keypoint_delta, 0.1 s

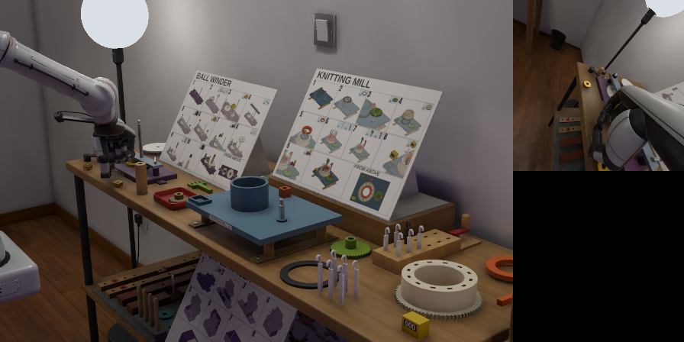R -434 625 1992, 0 100 0, 0 0 100, 5, tips 24 47 154, 25 84 156, 9 63 91, -14 59 82, -31 59 74. Base. Camera 638, -1 30 96, 100 2 0

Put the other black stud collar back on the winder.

R516481485499499504501499495t500503499i500497499m500500500r500501500l501500500 B500500500
